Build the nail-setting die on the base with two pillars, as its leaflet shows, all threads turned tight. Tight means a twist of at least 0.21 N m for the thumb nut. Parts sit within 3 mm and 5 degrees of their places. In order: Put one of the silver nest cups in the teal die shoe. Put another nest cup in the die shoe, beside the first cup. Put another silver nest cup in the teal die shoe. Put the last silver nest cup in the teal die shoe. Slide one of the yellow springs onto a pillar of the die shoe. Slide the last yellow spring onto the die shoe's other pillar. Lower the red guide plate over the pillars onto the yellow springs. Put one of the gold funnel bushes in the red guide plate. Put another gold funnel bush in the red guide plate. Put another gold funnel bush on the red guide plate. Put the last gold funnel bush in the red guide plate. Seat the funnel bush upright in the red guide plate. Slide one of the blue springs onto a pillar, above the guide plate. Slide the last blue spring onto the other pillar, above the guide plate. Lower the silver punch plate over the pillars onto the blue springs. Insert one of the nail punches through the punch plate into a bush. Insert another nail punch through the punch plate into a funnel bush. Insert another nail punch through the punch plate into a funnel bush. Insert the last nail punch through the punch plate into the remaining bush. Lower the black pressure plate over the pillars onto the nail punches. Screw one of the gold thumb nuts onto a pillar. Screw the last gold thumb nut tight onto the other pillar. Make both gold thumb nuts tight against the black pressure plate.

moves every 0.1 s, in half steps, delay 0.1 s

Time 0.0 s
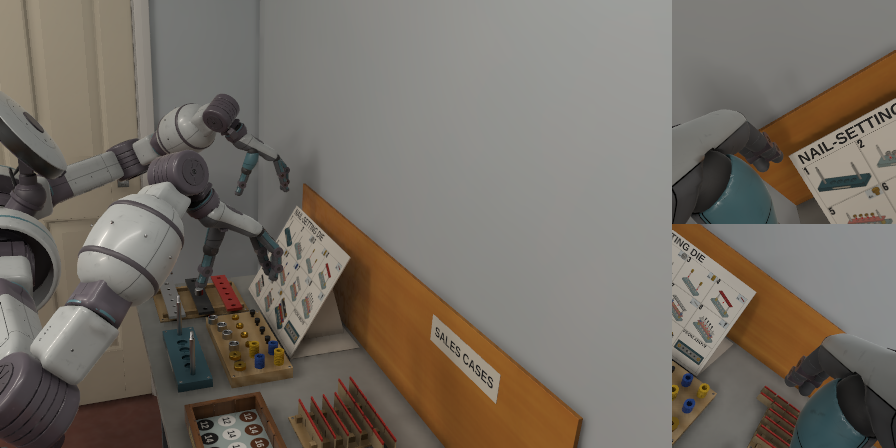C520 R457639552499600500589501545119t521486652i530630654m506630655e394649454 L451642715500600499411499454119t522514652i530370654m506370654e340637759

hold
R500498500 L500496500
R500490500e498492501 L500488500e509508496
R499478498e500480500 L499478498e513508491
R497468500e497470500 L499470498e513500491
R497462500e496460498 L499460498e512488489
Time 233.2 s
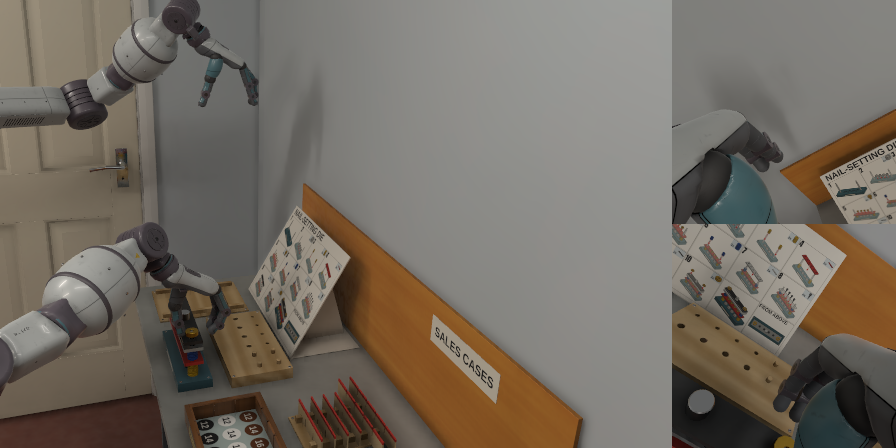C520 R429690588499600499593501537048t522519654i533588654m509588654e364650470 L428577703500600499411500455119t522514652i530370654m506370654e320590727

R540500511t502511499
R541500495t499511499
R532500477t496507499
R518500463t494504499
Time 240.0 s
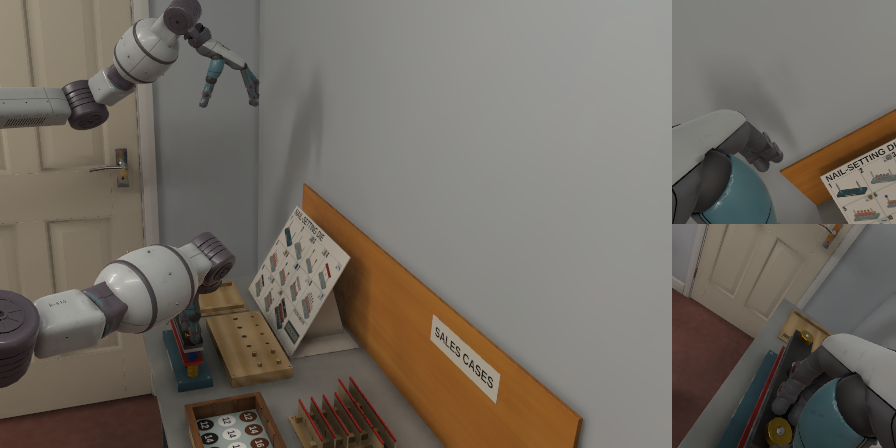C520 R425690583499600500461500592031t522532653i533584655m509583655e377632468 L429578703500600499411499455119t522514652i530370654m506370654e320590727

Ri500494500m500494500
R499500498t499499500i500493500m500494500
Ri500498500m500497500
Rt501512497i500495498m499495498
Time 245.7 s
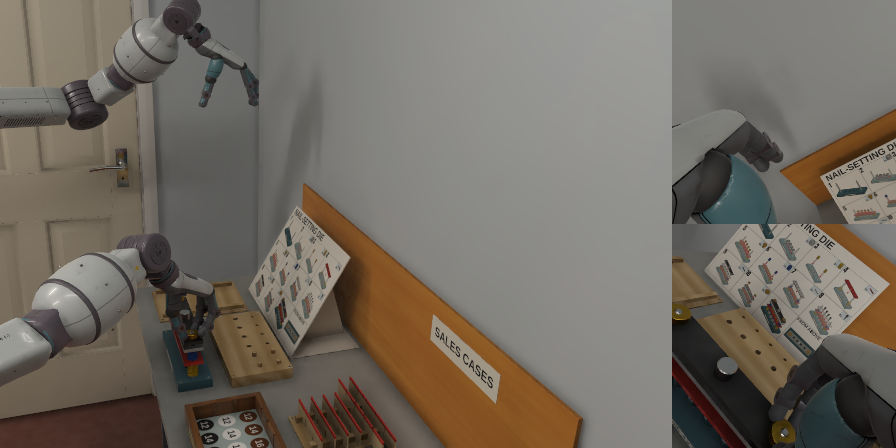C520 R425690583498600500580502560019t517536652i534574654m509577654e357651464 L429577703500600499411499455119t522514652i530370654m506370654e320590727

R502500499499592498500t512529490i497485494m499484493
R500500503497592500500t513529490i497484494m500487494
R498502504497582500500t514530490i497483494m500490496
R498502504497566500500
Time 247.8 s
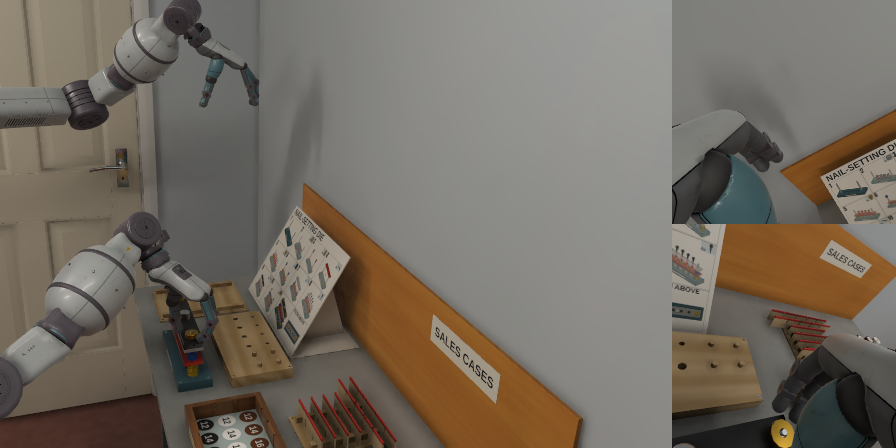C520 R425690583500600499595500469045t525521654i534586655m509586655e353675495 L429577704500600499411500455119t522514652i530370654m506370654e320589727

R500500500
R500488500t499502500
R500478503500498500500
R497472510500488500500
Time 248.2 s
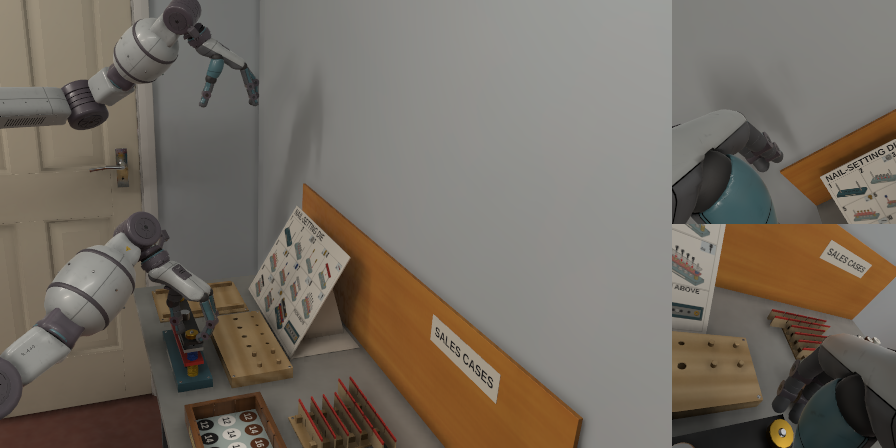C520 R425689583499600499595500469037t522529653i534586655m509586655e353675495 L429577703500600499411499455119t522514652i530370654m506370654e320590727

R491474519500474500500
R486478535500450500500
R479484547500430500500
R477490551501418502500e520458446
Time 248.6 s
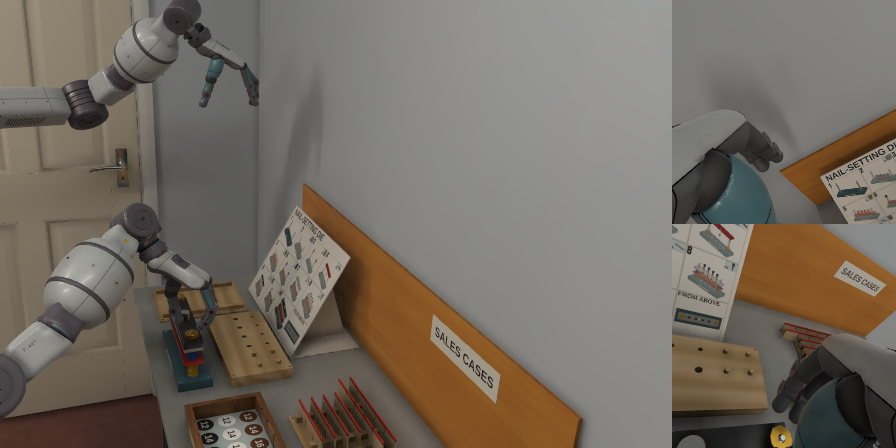C520 R424684587500600499599500486036t522530653i534586655m509586655e356673493 L429577703500600499411499455119t522514652i530370654m506370654e320590727

R479494547501416502500e524452444
R483496544501416502500e524450448
R483496542503416500500
R483496542504416502500
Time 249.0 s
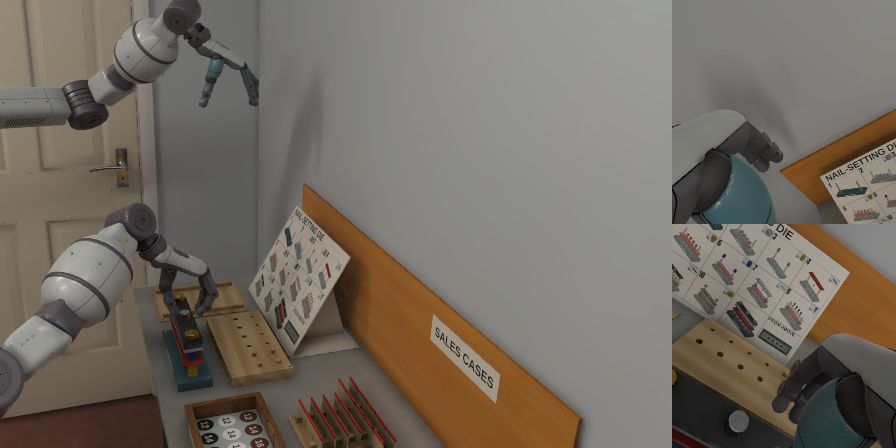C520 R420683597500600498591501541036t522530653i534586655m509586655e361664483 L429578703500600499411499455119t522514652i530370654m506370654e320590727

R482500540502414503500
R484500539502414503500
R485500538502416503500
R485500538502416503500
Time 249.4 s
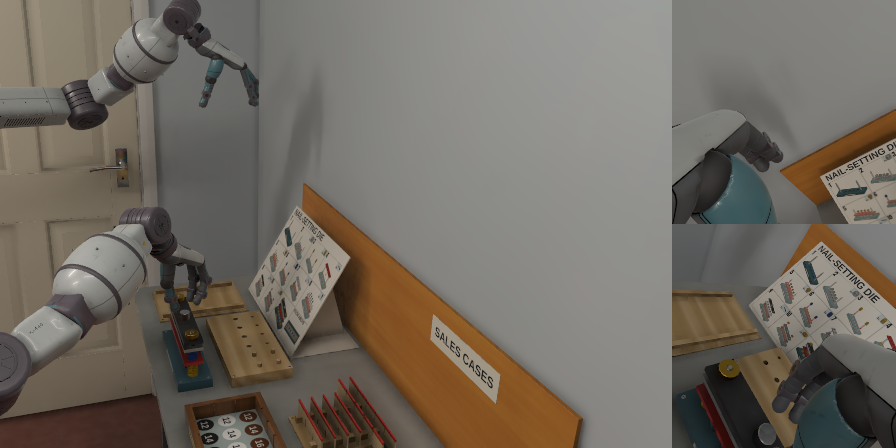C520 R416682605500600498553502585036t522530653i534586655m509586655e368654479 L429577703500600499411499455119t522514652i530370654m506370654e320589727

R485500541502416503500
R486500542502416503500e543492556
R484502543502416503500e544500572
R481504546501414502500e545502583
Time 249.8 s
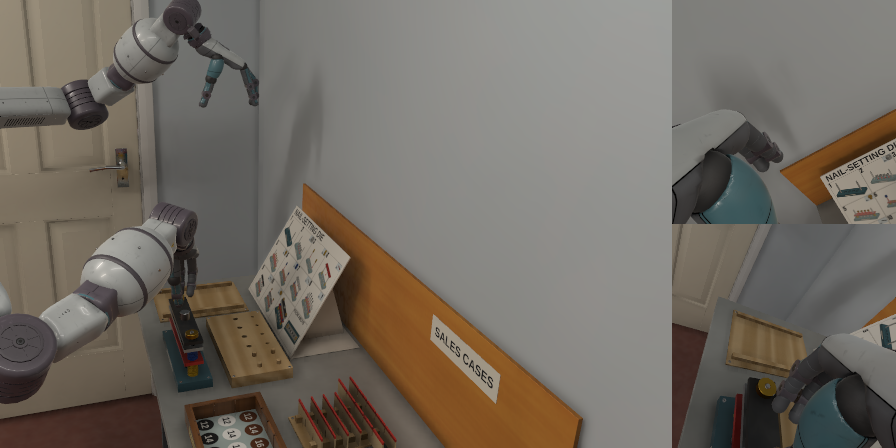C520 R413682613500600499498501600036t522530653i534586655m509586655e377650485 L429577703500600499411499455119t522514652i530370654m506370654e320589727

R481506548501416502500
R479508552500418503500
R479510552498422501500
R482520543498440501500
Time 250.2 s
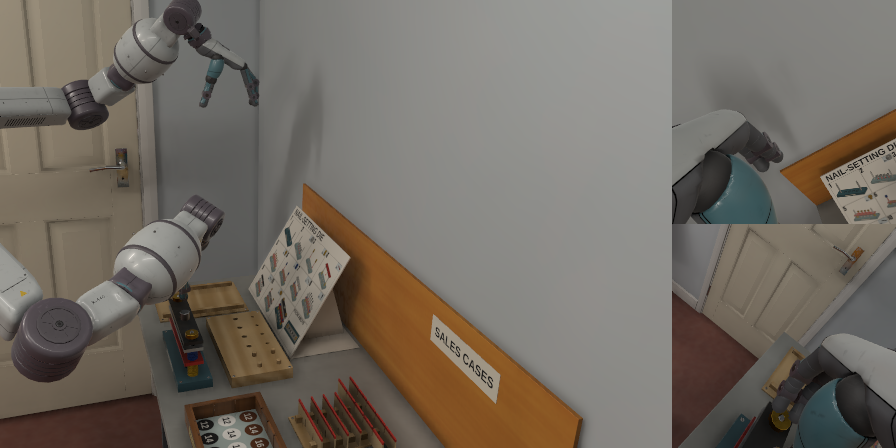C520 R410683622499600500444499583036t522530653i534586655m509586655e385650503 L429577703500600499411499455119t522514652i530370654m506370654e320589727

R490524527498462501500
R495526511498484501500
R498522501
R500514500
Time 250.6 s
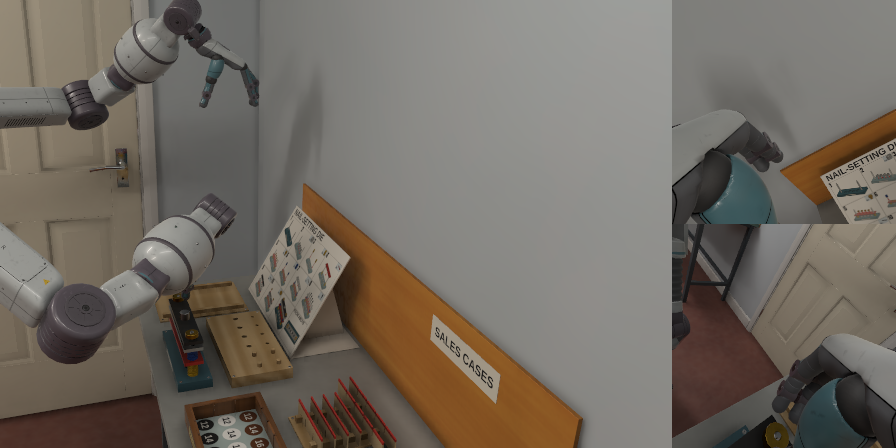C520 R407687628499600499421499562036t522530653i534586655m509586655e389650515 L429578704500600499411499455119t522514652i530370654m506370654e320590727

R500506500
hold
hold
R498504501
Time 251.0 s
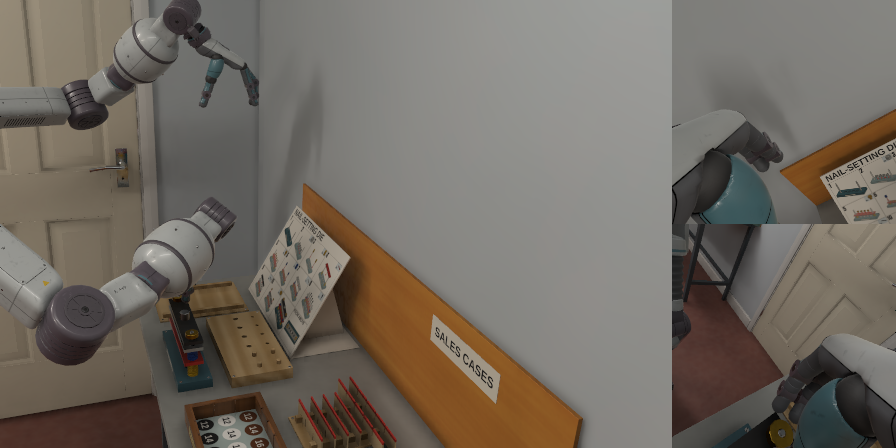C520 R407689628499600499422499562036t522530653i534586655m509586655e389651515 L429577703500600499411499455119t522514652i530370654m506370654e320590727

R498504501502498499500t500502500i500497500m500498500
R500506500t500505500i500494500m500494500
R500504500t500505500i500494500
Rt500505500i500494500m500494500
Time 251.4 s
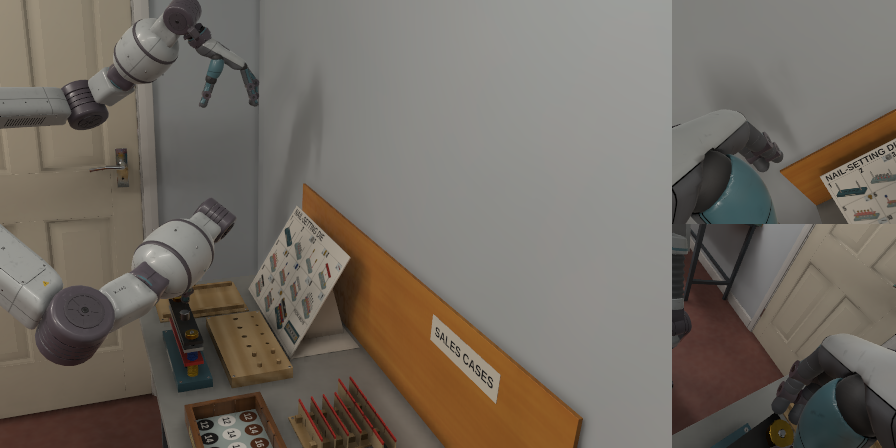C520 R407690628499600500421499561032t522532653i534584655m509584655e388651515 L429578703500600499411499455119t522514652i530370654m506370654e320590727

Rt500499500i500494500m500494500
Rt500499500i500494500m500494500
Ri500494500m500499500
Rt500509498i499497499m500497498
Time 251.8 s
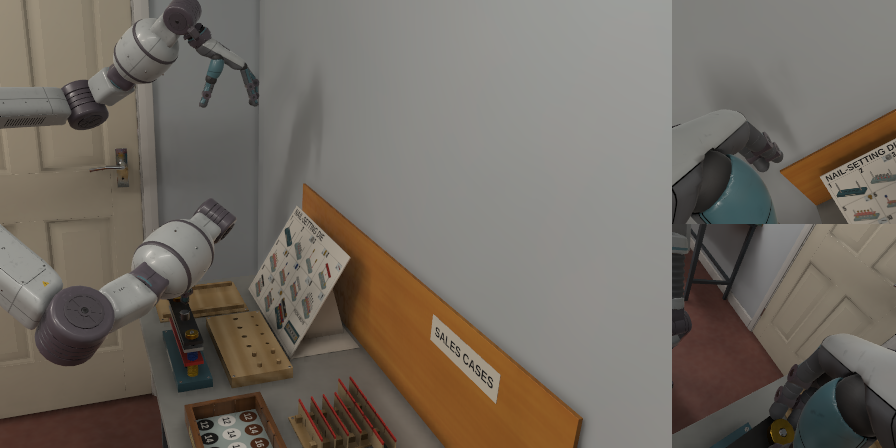C520 R407690628499600500421499561024t521532654i534577655m509577655e388651515 L429578703500600499411499455119t522514652i530370654m506370654e320590727

R502500499499504498500t502523494i498492497m499492496
R502500499500520500500t502527492i498490496m499489495
R500500500500542500500
R500500500500570500500i498488496m499488495
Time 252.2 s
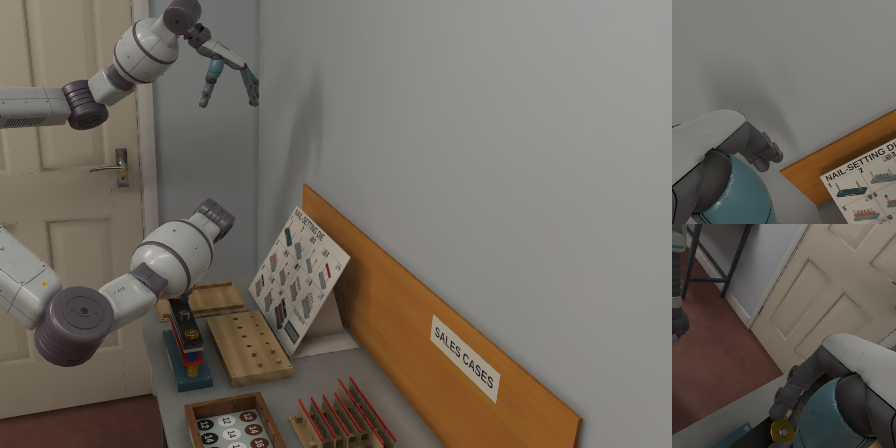C520 R407690628500600500424500565020t521535653i534575655m509576654e388652514 L429578703500600499411499455119t522514652i530370654m506370654e320590727

R500500500500592500500t504525493
R500500500502602499500t505527492i497488496m500487495
R500500500502604499500t505528491i497487495
R500500500502604499500t506531489i497485494m500485493e443542462
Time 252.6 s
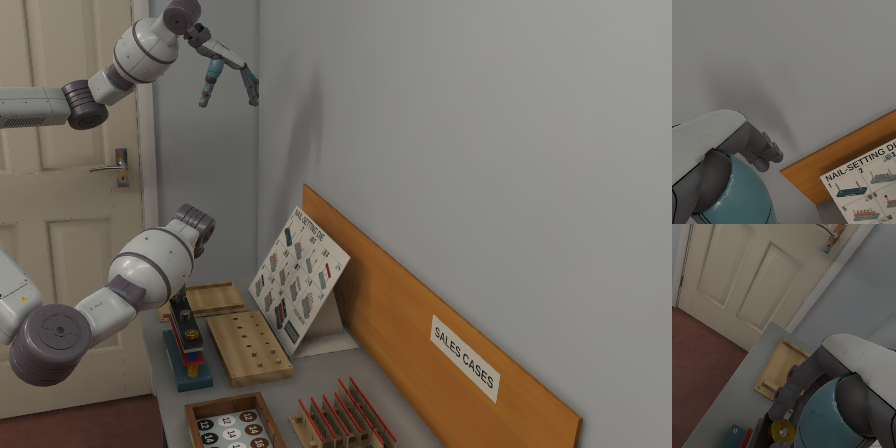C520 R407690628499600499471501596019t520536653i534575655m508576654e380656502 L429577703500600499411499455119t522514652i530370654m506370654e320590727

R500500500502606499500t506533488i497484494m499483493
R498500501500606497500
R500500500500606497500
R501500502500606497500t507533488m498483492
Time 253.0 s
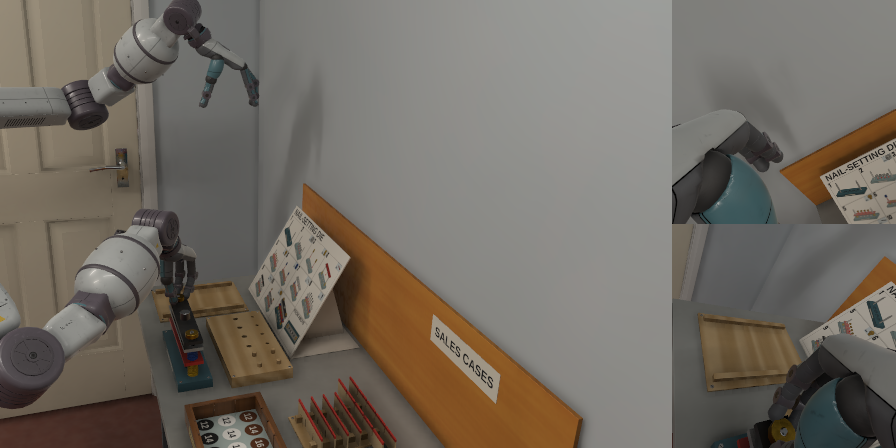C520 R407690628498600499542501591019t520536653i535574654m509577655e369665499 L429578703500600499411499455119t522514652i530370654m506370654e320590727

R501500502499606498500
R503498500496606498500
R503498500496602498500
R502498499496586498500
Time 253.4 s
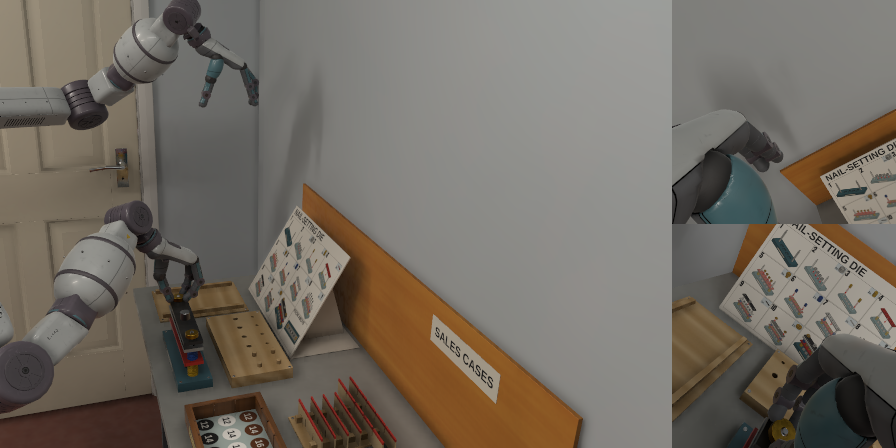C520 R407690628498600501591501541018t520537653i535574654m507576654e358679514 L429577703500600499411499455119t522514652i530370654m506370654e320590727

R502498499496564498500
R502498499496536498500
hold
hold
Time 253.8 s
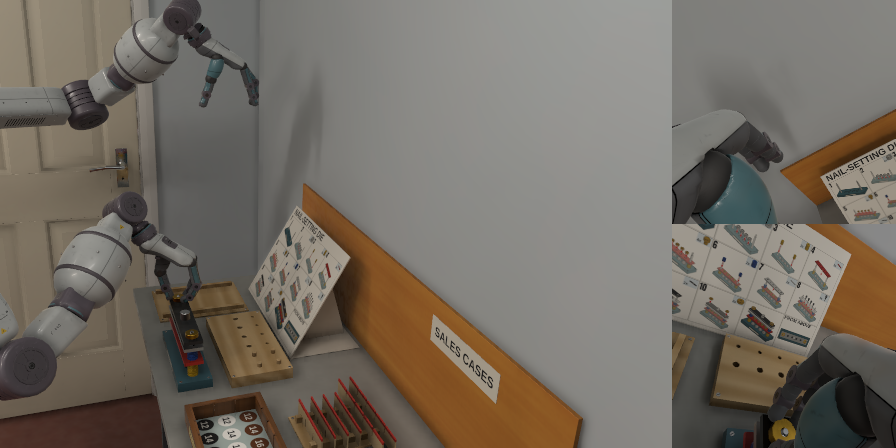C520 R407690629499600500600501496018t520537653i535574654m507576654e352685530 L429578704500600499411499455119t522514652i530370654m506370654e320590727

hold
hold
R500496497t503517495i498492497m501492496
R500494497t499500500i500499500m500499500
R502494499t500499500i500501500m499500500
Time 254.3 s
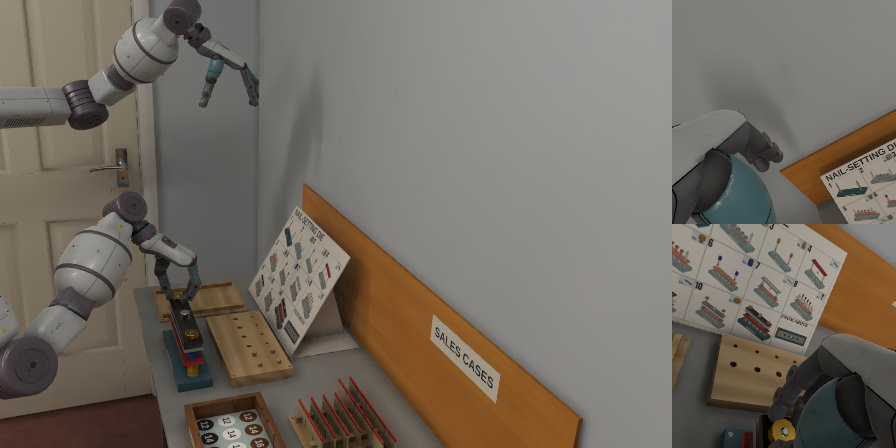C520 R407690629500600499600500495019t521536653i535574654m508576654e352685530 L429578703500600499411499455119t522514652i530370654m506370654e320590727

R502492499500498500500m499500500
R499496498500480500500t500501500i500501500m500501500
R499500498498458501500t500501500i500501500m500502500e520484449
R499502498498430501500t500496500i500505500m500505500
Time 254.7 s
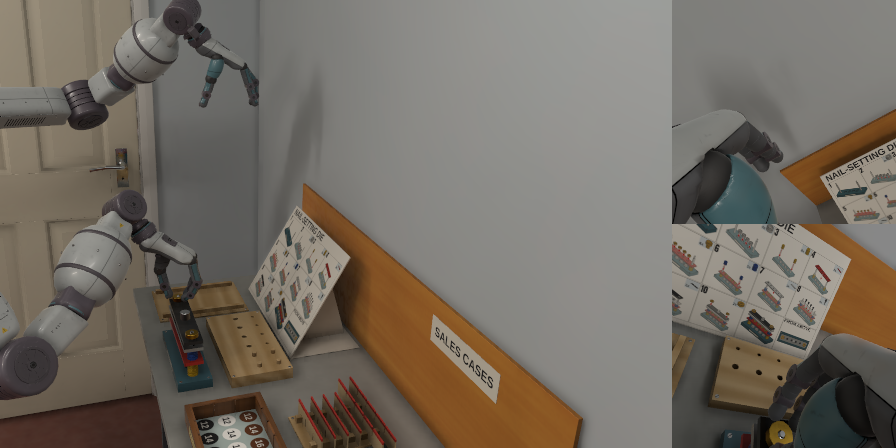C520 R407689628500600499600500503022t520534653i535576655m507577655e352684529 L429578703500600499411499455119t522514652i530370654m506370654e320590727

R500502500501408502500t501494500i500510500m501507500
R499502498501396502500i499509500
R500500497501394502500t501499500i499505500m502504500e556432396
R499498498502394503500t500502500i499501500
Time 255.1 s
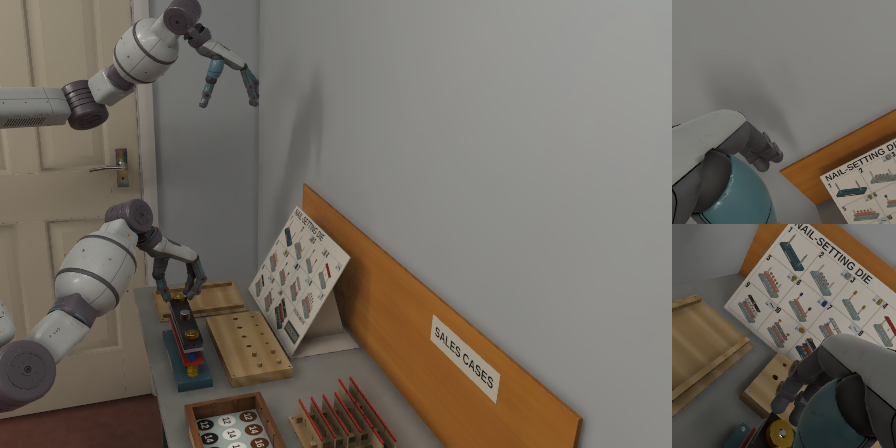C520 R407689628500600498580501560036t521528653i535585655m508584655e360677512 L429578703500600499411499455119t522514652i530370654m506370654e320590727

R500498500502394503500t500502500
R500500500502394503500
R502500499502394503500e559438487
R502500499502394506500
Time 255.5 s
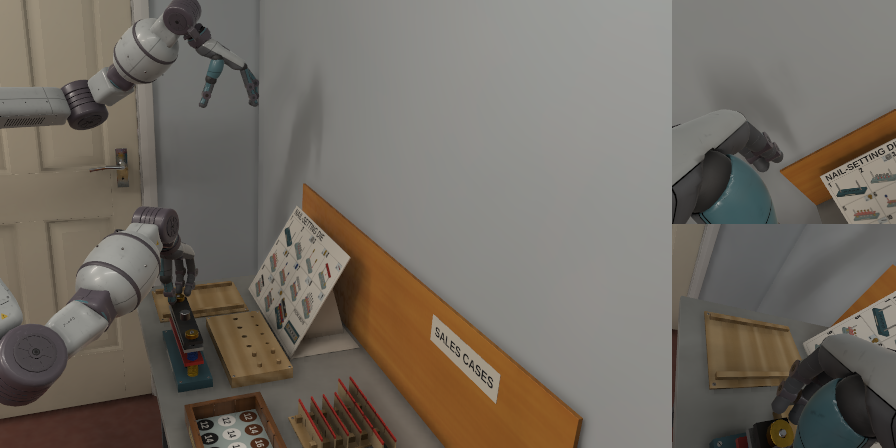C520 R407689628501600498520502598035t521530653i534585655m509585655e372662498 L429578703500600499411499455119t522514652i530370654m506370654e320590727

R500500500501394504500
R501500502501396504500
R501502502501398504500
R501502502501414504500
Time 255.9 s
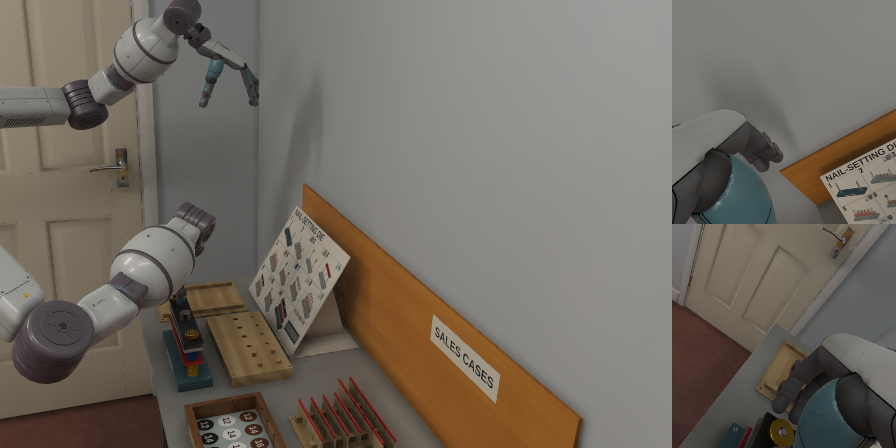C520 R407689628500600499451501587034t521530653i534585655m509585655e383653504 L429578703500600499411499455119t522514652i530370654m506370654e320590727

R501500502500436503500t500502500i500498500m500498500
R500502500498464501500t500506500i500495500m500495500
R497502500m500495500
Rt500505500i500495500m500494500
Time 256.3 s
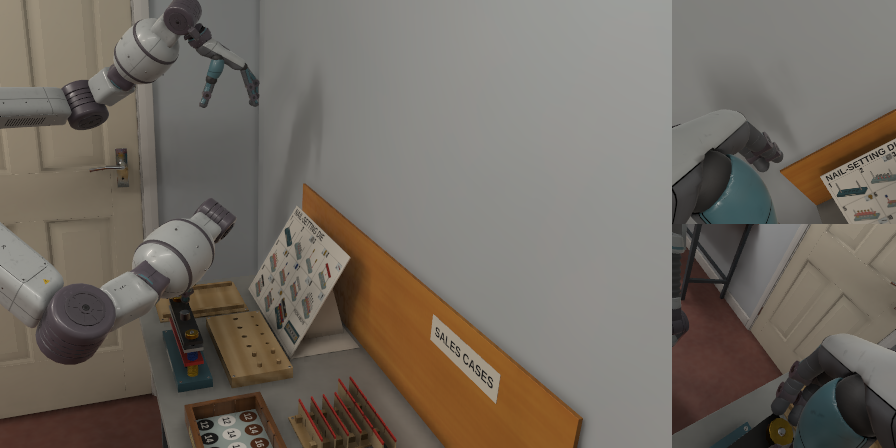C520 R407690628499600500422500562028t521534653i534582655m509582655e389650514 L429578703500600499411499455119t522514652i530370654m506370654e320590727

R499500498500500500500t500500499i500495500m500494500
R500500500i500495500m500494500
Rt501500500i499495500m500500499
Ri499499500m500498499
